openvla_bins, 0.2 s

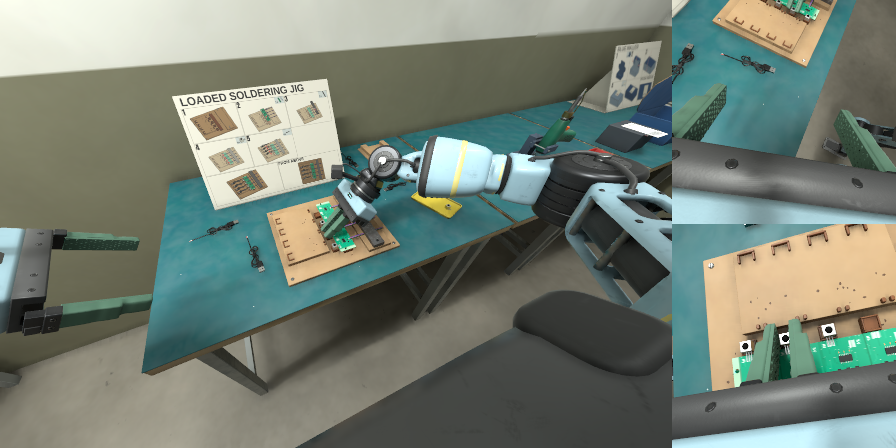R -19 17 558, -63 70 35, -39 -67 64, 12. L -282 65 311, 60 10 79, 62 57 -54, 110. Base. Head -23 46. Camera 448, 0 -69 -72

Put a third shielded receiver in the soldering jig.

128 128 128 128 128 128 60 128 128 128 128 128 128 255 128 128 128 128 128
